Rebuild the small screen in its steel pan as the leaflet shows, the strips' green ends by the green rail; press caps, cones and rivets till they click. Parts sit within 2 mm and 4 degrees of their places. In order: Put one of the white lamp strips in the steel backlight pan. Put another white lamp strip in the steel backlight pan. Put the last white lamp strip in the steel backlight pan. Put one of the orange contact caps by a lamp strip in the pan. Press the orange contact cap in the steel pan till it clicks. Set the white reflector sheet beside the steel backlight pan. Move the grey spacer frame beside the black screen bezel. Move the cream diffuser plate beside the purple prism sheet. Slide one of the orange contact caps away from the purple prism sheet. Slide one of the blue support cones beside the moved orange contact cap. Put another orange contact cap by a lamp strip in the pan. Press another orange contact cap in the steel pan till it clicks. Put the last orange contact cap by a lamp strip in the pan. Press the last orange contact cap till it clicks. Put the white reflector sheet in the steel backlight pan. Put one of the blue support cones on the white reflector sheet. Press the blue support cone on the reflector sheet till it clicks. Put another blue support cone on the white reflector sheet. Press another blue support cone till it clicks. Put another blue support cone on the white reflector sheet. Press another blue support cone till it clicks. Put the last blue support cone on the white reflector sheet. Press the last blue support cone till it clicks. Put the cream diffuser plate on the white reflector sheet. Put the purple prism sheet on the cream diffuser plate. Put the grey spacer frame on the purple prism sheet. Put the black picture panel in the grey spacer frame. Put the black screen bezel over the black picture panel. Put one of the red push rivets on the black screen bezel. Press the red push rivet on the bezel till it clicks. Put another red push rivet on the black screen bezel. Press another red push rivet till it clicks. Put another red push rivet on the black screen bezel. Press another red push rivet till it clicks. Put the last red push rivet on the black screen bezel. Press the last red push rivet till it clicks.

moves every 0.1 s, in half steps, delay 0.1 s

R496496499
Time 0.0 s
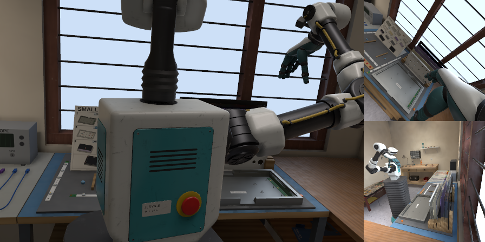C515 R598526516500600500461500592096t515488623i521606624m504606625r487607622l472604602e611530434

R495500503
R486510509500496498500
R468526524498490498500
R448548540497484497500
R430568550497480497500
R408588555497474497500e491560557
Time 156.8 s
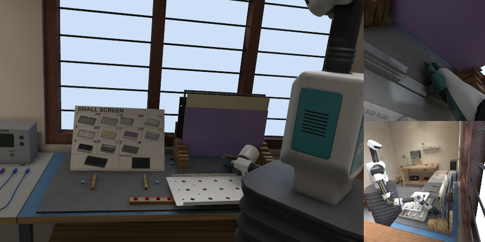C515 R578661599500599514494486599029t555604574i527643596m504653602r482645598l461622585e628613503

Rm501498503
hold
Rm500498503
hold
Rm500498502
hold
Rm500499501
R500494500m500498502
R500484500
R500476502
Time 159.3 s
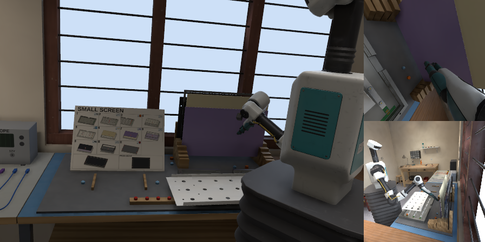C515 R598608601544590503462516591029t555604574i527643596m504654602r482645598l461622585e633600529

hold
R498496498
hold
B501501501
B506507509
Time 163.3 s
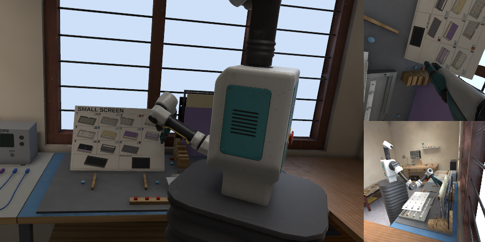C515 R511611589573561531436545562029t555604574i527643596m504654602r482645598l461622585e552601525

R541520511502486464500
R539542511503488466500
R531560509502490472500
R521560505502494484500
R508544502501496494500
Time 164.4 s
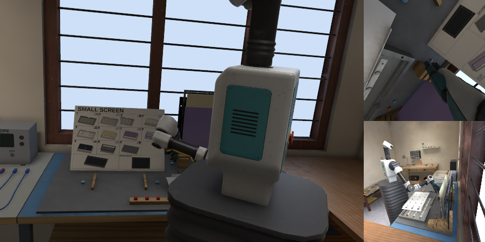C515 R522626593584534541447564556029t555604574i527643596m504654602r482645598l461622585e557605519

R496514528
R494522546500498500500
R494528554500496500500
R496524556
R498520553
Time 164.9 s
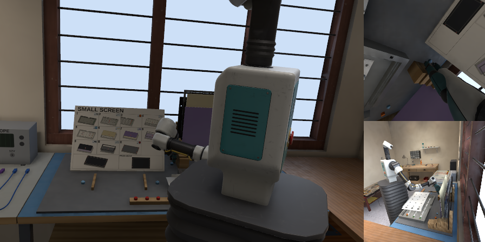C515 R521631603584534542447564555029t555604574i527643596m504654602r482645598l461622585e554604521

R501514541502498502500
R503514525
R502516509
R500514500
R498508491
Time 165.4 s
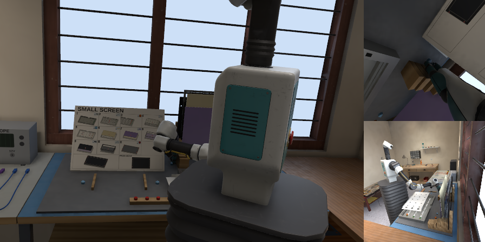C515 R521636611584534543446563555029t555604574i527643596m504654602r482645598l461622585e550601524

R497500485
R499498477
R500496473
R498496471
R498496471
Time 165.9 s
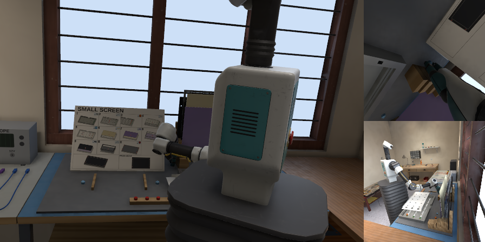C515 R521637607583534543445563555029t555604574i526643596m504654602r482645598l461622585e551603522

R498496473
R500496480
R501498488
hold
hold
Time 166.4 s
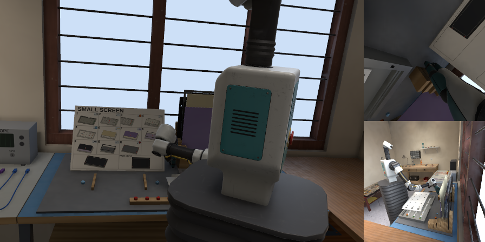C515 R520637602583534543445563555029t555604574i526643596m504654602r482645598l461622585e553604520

R498496498i500499501
hold
Ri501500500
Ri500501500
hold
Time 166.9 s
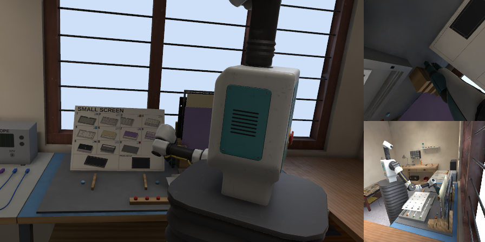C515 R520637602583534543446563555029t555604574i527643597m504654602r482645598l461622585e552605520

hold
hold
R506496501
R511494505i501501499
R516494503i501500500
R514494501
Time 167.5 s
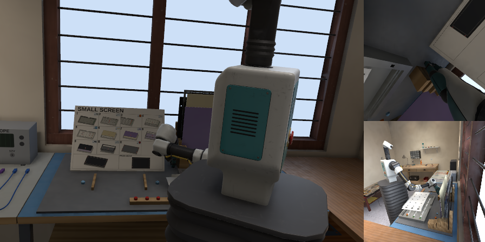C515 R521637603583534543445563555030t555604574i526644597m504654602r482645598l461622585e553604520

R510496494i500500499
R503496488i499500500
R498496481
R497496477
R496496472
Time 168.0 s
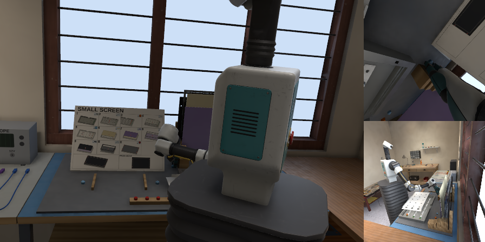C515 R523637602583534543445563555030t555604574i526644597m504654602r482645598l461622585e556605520

R494498470
R494498470i501500500
R496496472
R497496477
R496496483
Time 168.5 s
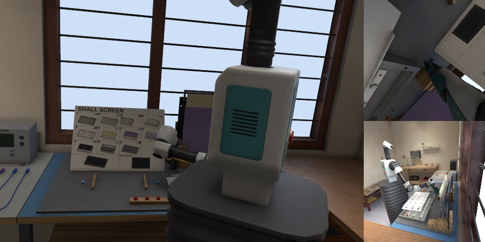C515 R522637595583534543445563555029t555604574i527644597m504654602r482645598l461622585e557607516

R498498489
hold
hold
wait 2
R496496499500502500500
R492496500500506500500
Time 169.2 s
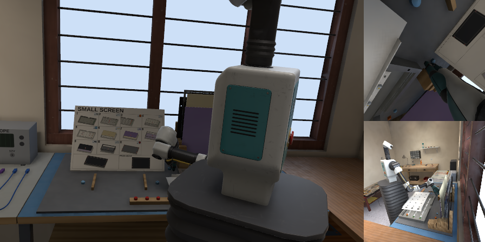C515 R521637593583534543446563555029t555604574i527644597m504654602r482645598l461622585e557608515

R489496502500506500500
R489498502500506500500
R491498502500506500500
R492498500500506500500
R490496498500506500500
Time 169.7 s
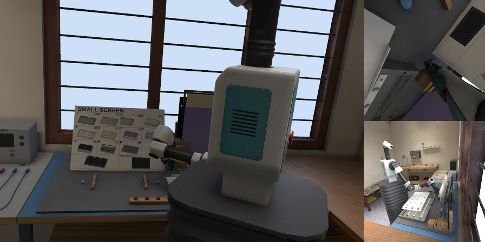C515 R519637594586534539448563558029t555604574i527644597m504654602r482645598l461622585e552607515

R491496496500506500500
R495496493
R499496487
R500496480
R501496476
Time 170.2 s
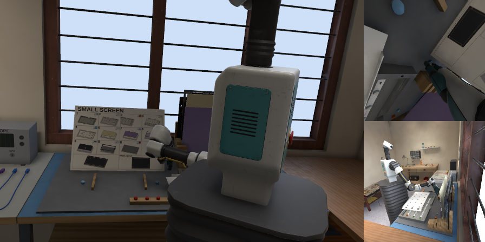C515 R518637593587534536451564559029t555604574i527644597m504654602r482645598l461622585e549607515

R501498469
R500498465
R500498465
R499496469
R499496475
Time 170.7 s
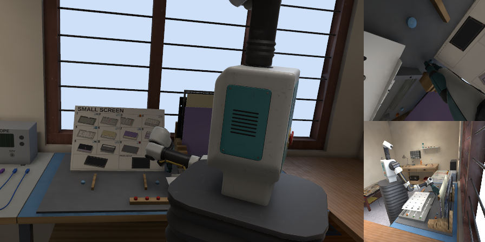C515 R518637586587535536450563559029t555604574i526644597m504654602r482645598l461622585e551609511

R500498480
hold
Ri500501499
Ri500500499
hold
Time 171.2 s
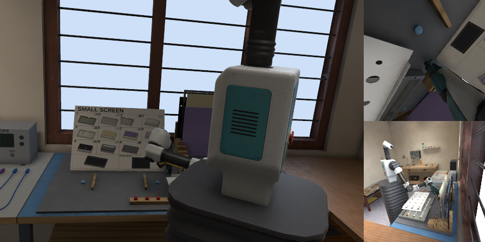C515 R518637582587534536450563559030t555604574i527644597m504654602r482645598l461622585e551610508

Ri500499500
hold
hold
R498496491
R495496487
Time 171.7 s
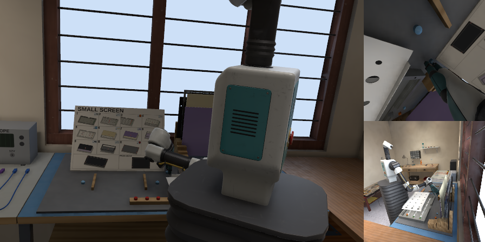C515 R518637582587534536451563559029t555604574i527643597m504654602r482645598l461622585e551610508

R490496479
R487496475i500499501
R486496470i500499502
R488496471i500501500
R489498475
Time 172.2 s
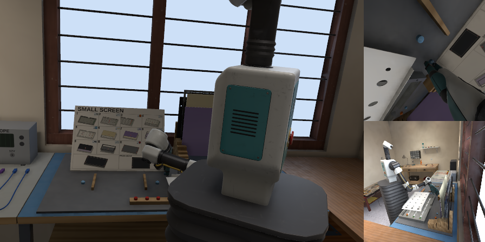C515 R515637577587534536450563559029t555604574i526642598m504654602r482645598l461622585e549611505

R492496482
R497482493
R505468507
R516464530500496498500
R527470553500492500500
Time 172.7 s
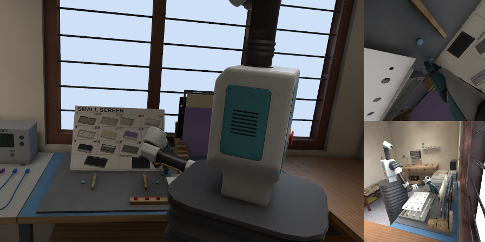C515 R514633575587534536450563559029t555604574i526644597m504654602r482645598l461622585e548612503

R535480575500488500500
R533484589502486500500
R523488597500490500500
R510488601500492500500
R497490598
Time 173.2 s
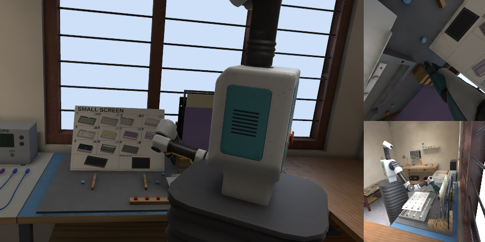C515 R521629597583534543446564554029t555604574i526644597m504654602r482645598l461622585e556606517

R490494592
R488498581
R489500569
R491500549
R493498531
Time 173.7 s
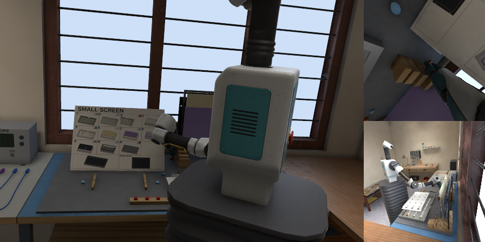C515 R519629618583534544445564554029t555604574i526644597m504654602r482645598l461622585e546597528

R497498514
R499496504
hold
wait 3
R510508510500498500500
R515518526500496500500
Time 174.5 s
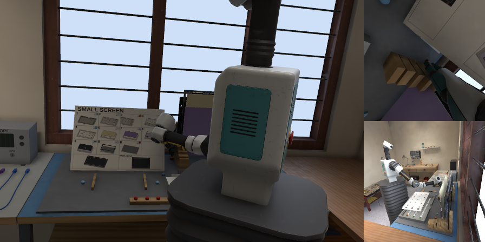C515 R518630622583534545445564554029t555604574i526644597m504654602r482645598l461622585e543595530

R512520539
R502514539
R499514524
R499516506
R502510492502498500500
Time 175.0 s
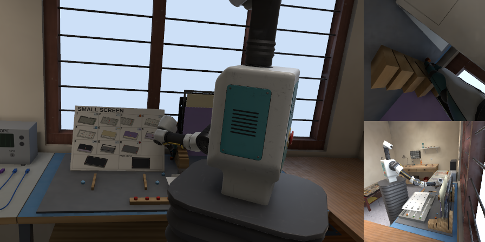C515 R520635630582534546444564553029t555604574i526644597m504654602r482645598l461622585e538591533

R503502484
R505498479
R506496475
R504496472
R505496468
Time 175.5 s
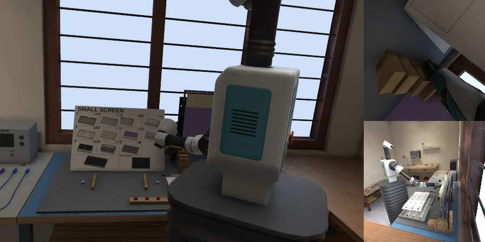C515 R520637627582534547443563553029t555604574i526644597m504654602r482645598l461622585e541594531

R505496468
R505496468
R506496475
R504496480
hold
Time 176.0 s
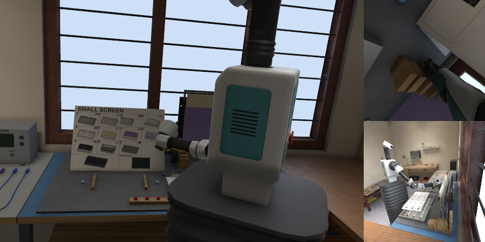C515 R521637620582534547443563553029t555604574i526644597m504654602r482645598l461622585e547598528

hold
hold
hold
R501496496
hold
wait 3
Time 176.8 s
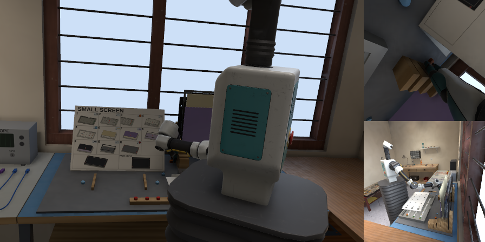C515 R522637619582534547444563553029t555604574i526644597m504654602r482645598l461622585e548598527

R496496501
R493496503
R491496502
R492496498
R495496493
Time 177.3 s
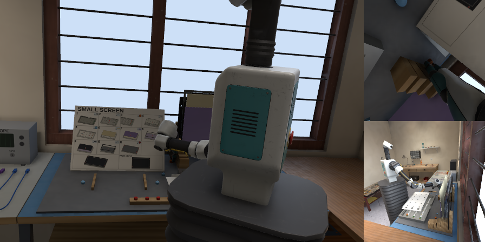C515 R520637620582534547444563553029t555604574i526644597m504654602r482645598l461622585e546598528

R501496488
R504496480
R504496474
R505496466
R504496462
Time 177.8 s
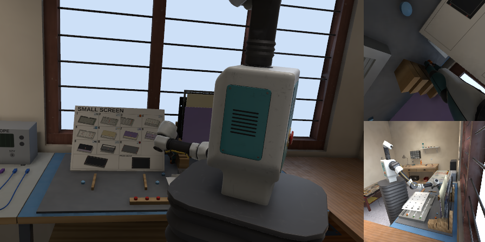C515 R520637616582534547443563553029t555604574i526644597m504654602r482645598l461622585e548599526

R505496458
R505496458
R506496462
R505496468
R504496474
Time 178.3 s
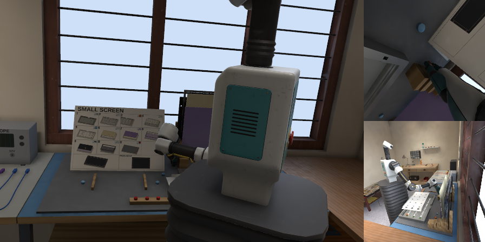C515 R521636606581534547443563553029t555604574i526644597m504654602r482645598l461622585e554603522

R502498480
hold
hold
R500496498
hold
hold
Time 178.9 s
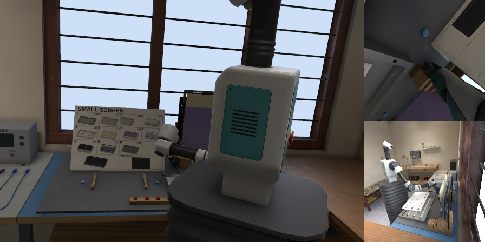C515 R522637603582534547444563553029t555604574i526644597m504654602r482645598l461622585e556604520

hold
R498480500
R497466503
R501460515
R503470521
R504480517
hold
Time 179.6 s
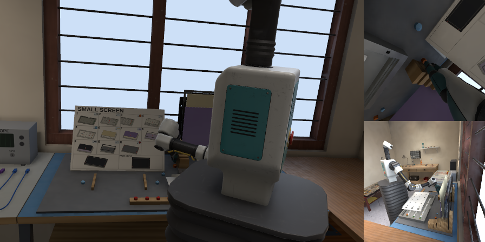C515 R522631606582534547443563553029t555604574i526644597m504654602r482645598l461622585e556602523

hold
hold
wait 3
R499498496
hold
hold
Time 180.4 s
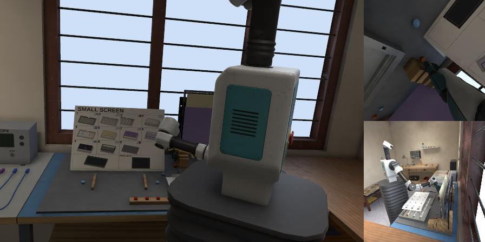C515 R522630607582534547444563553029t555604574i526644597m504654602r482645598l461622585e556602524

hold
R505504495496500499500
R508512492492498498500
R510516492490498498500
R510516492490498500500
R508514493
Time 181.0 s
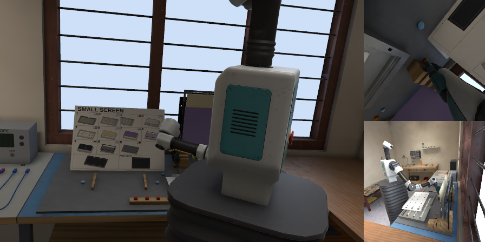C515 R523633606582535546444566549029t555604574i526644597m504654602r482645598l461622585e557602524

R506510493
R502504490
R503500486
R503498478
R504498472i501500500
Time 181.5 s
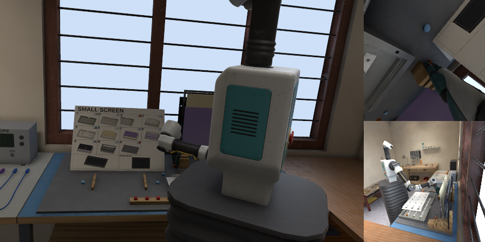C515 R524635604581536545443567547029t555604574i526644597m504654602r482645598l461622585e559603523

R505496468i502500500
R505496470
R504498474
R502498480i501500499
R501498488
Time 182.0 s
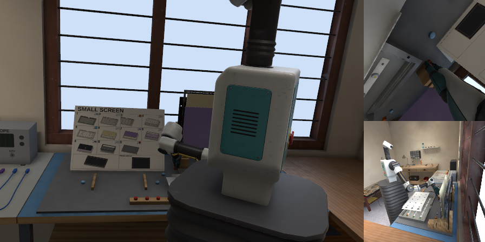C515 R526636598581537545443567547029t555604574i526644597m504654602r482645598l461622585e562605520

Ri502501498
Ri502500499
R500496498i502500500
Ri502500499
Ri502501499
hold
Ri501502498
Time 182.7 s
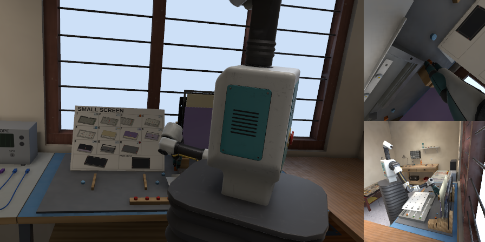C515 R526636596581537545443567548029t555604574i527644596m504654602r482645598l461622585e563605519

Ri501501499
R500496502496498499500i501500500
R501492506492498498500i501500500
R499490512484496497500i501500501
R498488518479492495500i501499501
R498488520473490494500i499499501
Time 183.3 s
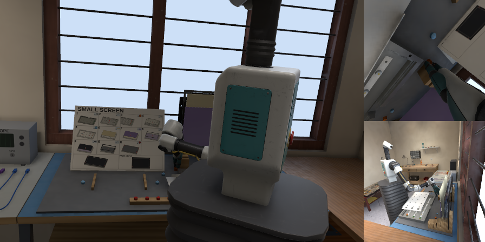C515 R526635598581539544443572541030t555604574i528644596m504654602r482645598l461622585e562604522

R497488522471490493500
R498490518473492494500
R497490514479492495500
R497492503484494497500
R500494492
